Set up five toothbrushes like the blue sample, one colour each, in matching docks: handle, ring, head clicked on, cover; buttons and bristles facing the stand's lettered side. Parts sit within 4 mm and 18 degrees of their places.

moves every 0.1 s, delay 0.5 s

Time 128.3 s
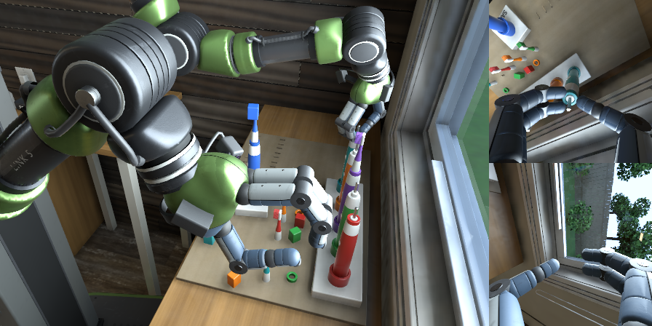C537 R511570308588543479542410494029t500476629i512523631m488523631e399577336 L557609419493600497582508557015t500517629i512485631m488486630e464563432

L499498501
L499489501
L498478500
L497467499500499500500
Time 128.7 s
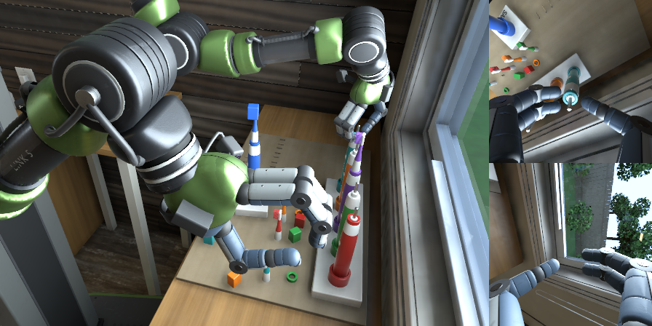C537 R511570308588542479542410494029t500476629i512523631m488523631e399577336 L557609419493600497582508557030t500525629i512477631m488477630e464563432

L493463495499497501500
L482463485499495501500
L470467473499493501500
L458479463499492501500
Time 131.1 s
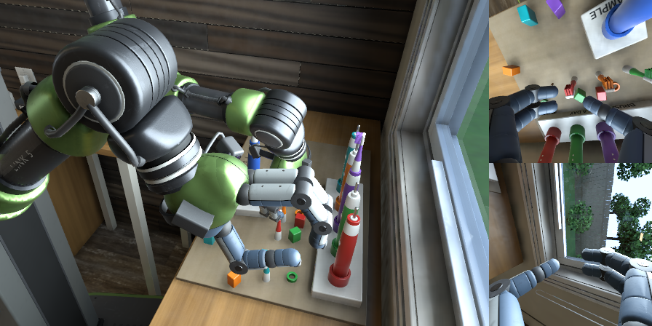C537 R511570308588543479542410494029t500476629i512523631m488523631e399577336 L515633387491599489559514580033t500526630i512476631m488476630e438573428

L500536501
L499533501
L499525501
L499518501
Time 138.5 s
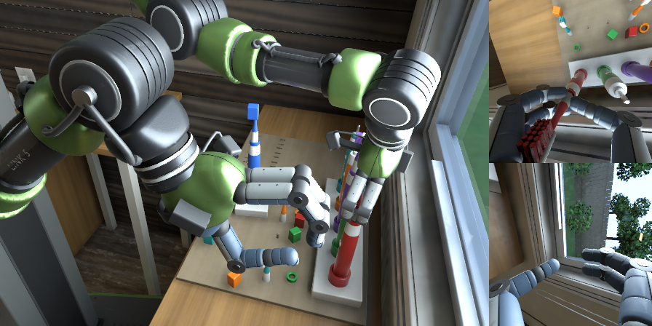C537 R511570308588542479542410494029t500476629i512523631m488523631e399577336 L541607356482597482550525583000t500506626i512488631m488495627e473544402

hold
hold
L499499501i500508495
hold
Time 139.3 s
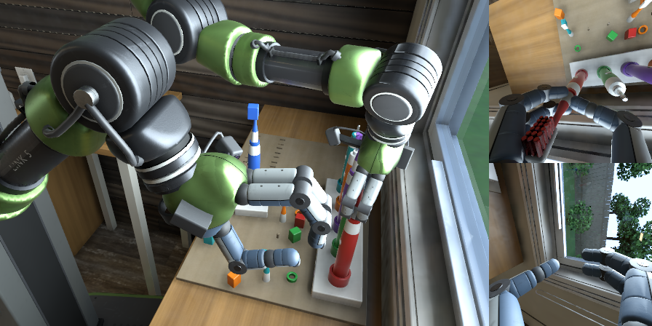C537 R511570308588543479542410494029t500476629i512523631m488523631e399577336 L541606356481596482550526583000t500507627i512489632m488495628e472545403

hold
L499500501
hold
hold
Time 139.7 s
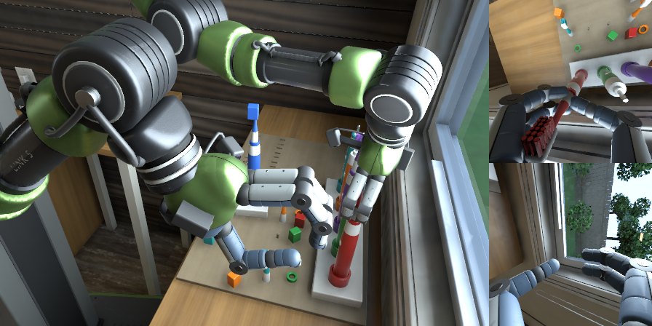C537 R511570308588543479542410494029t500476629i512523631m488523631e399577336 L541607356481596482550526583000t500507627i512489632m488495628e472545403

Lt500496498i500506496
Lt500499499i500502499m500501500
Lt500501500i500499500m500499500
Lt500502500i500498500m500498500
Lt500503500i500497500m500496500
Lt500504500i500496500m500495500
Lt500514501i500488499m500483501
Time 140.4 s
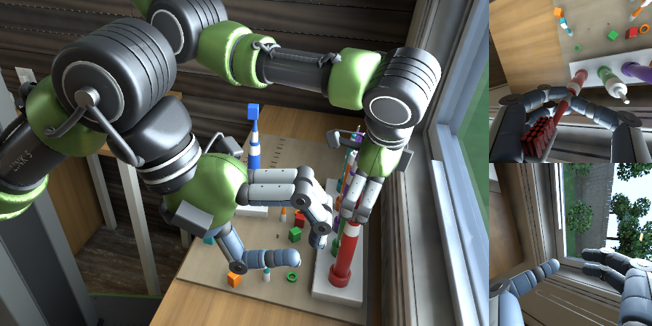C537 R511570308588543479542410494029t500476629i512523631m488523631e399577336 L541607356481596481550526583000t500507627i512488632m488495628e472545403

Lt500515502i500485498m500478502
Li500489499m500484502
Li500496499m500493501
L499497501i500501500m500500501
L499488501
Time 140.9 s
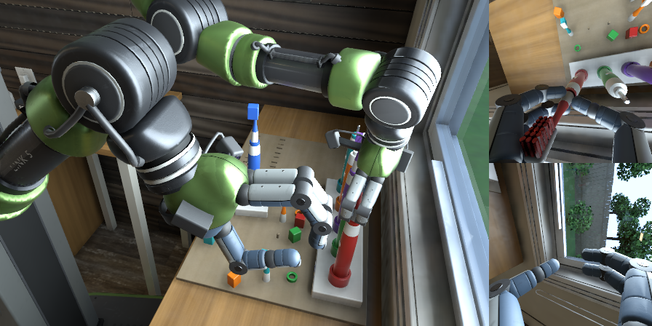C537 R511570308588543479542410494029t500476629i512523631m488523631e399577336 L541607356481596481550526583006t500511627i512485632m488492628e472545403

L499477501i500502500
L499467501
L498462502
L498460502
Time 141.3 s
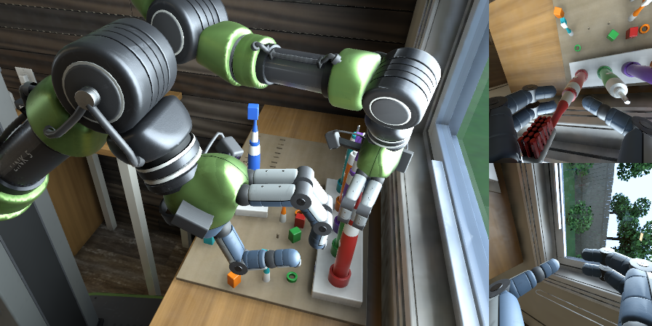C537 R511570308588543479542410494029t500476629i512523631m488523631e399577336 L541607356481596481550526583034t500525629i512473630m488474630e472545403

L499462502
L499470501499498499500
L499479502497494498500
L500486502494488495500
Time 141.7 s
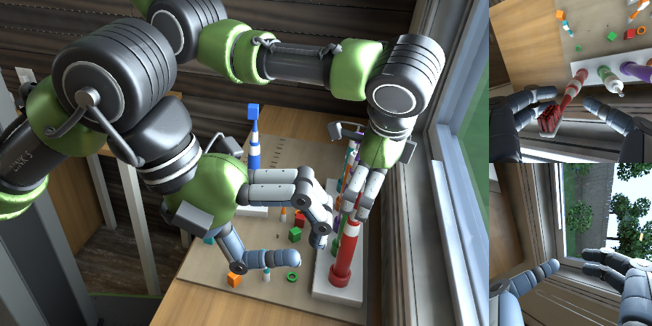C537 R511570308588543479542410494029t500476629i512523631m488523631e399577336 L541600356481596481550526583033t500525629i512475630m488475631e472545403

L502488504490483493500
L505490505487478491500
L508492507485474491500
L509495509485472491500
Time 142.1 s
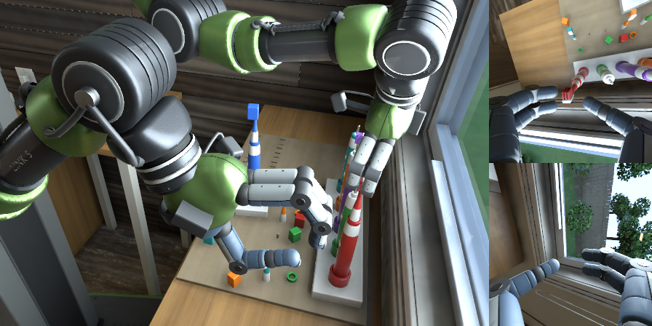C537 R511570308588543479542410494029t500476629i512523631m488523631e399577336 L541589356482596481549526583033t500525629i512475630m488475631e472545402

L509498510484471492500
L507500512484471493500
L505501513484471493500
L501502515485471494500
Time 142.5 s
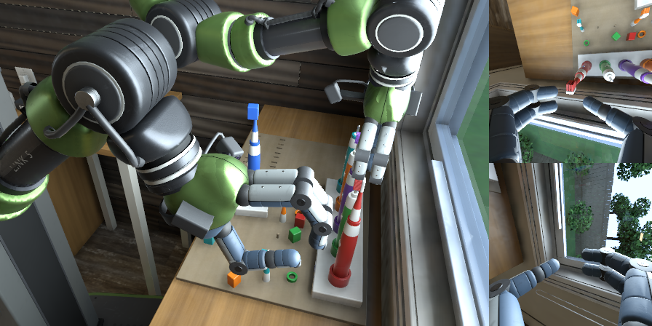C537 R511570308588543479542410494029t500476629i512523631m488523631e399577336 L542585357495595468535532588033t500525629i512475630m488475631e469550407

L498502516485470495500
L495503517484470497500
L492503516484470497500
L488504516484470498500
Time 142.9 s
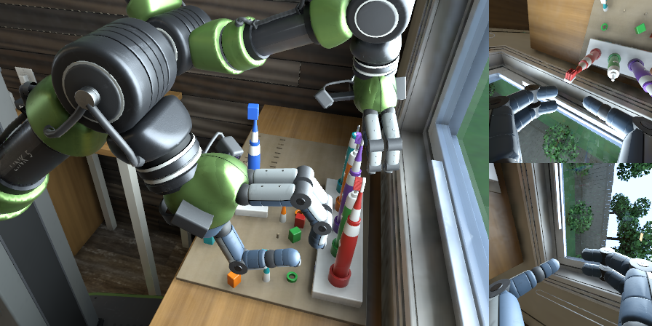C537 R511570308588543479542410494029t500476629i512523631m488523631e399577336 L546585359516587454509545589033t500525629i512475630m488475631e465557413

L486505515485470499500
L483505515485469500500
L482505514485469501500
L481506512485469502500
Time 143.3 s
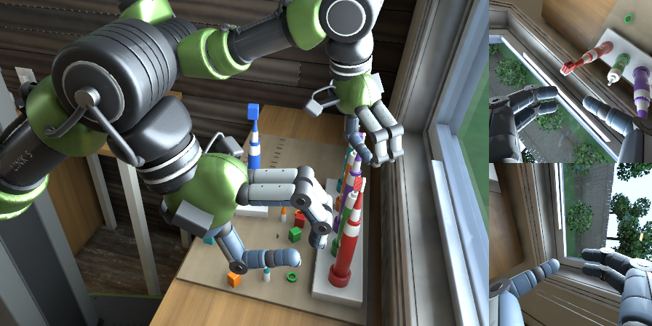C537 R511570308588543479542410494029t500476629i512523631m488523631e399577336 L546585364537577448484560578033t500525629i512475630m488475631e457564420

L481506511485470503500
L480507510486470504500
L480507509486470504500
L480508507486470505500
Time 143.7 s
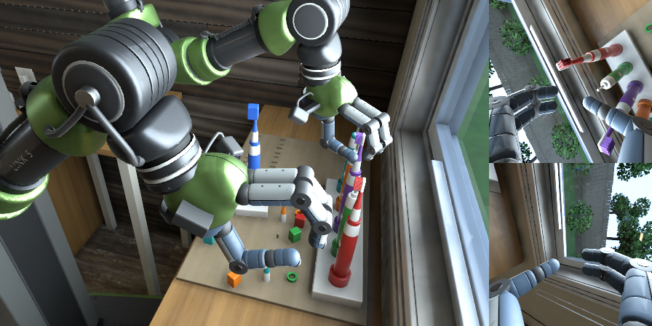C537 R511570308588543479542410494029t500476629i512523631m488523631e399577336 L542587369555568452461572558033t500525629i512475630m488475631e447570425

L480508506486469506500
L480509504486470507500
L481510503486470507500
L482511502486470508500
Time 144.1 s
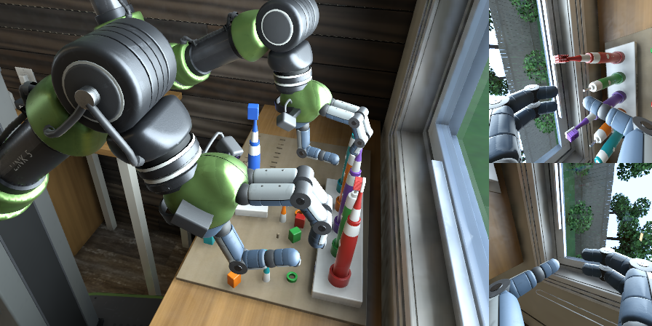C537 R511570308588543479542410494029t500476629i512523631m488523631e399577336 L537589372568563462444578529033t500525629i512475630m488475631e439573429

L483511501486470508500
L484512500487470509500
L485513499487470510500
L486514497487470511500
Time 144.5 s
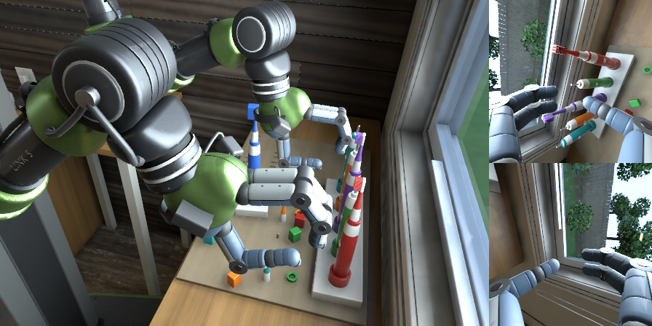C537 R511570308588542479542410494029t500476629i512523631m488523631e399577336 L531591374574563477435576496033t500525629i512475630m488475631e433575432

L487515496487471511500
L488516496487471512500
L489517495487471512500
L491518494487471513500
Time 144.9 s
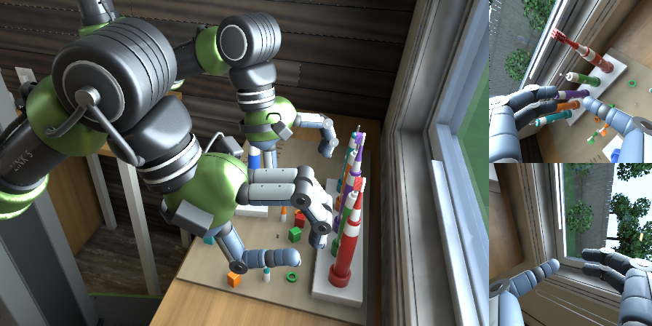C537 R511570308588543479542410494029t500476629i512523631m488523631e399577336 L526596375573567492435566463033t500525629i512475630m488475631e430576433

L492520492487472514500
L493521491488472514500
L494523491488472515500
L495525490488472515500
